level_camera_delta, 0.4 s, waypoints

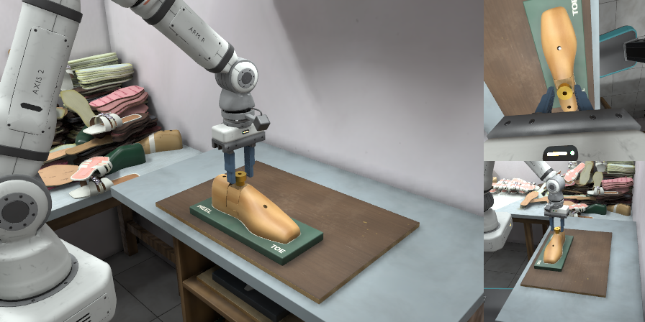R -19 439 934, 0 100 0, -78 0 -62, 40. Camera 568, -1 40 92, 100 4 0

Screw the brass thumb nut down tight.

R499500500500396500500
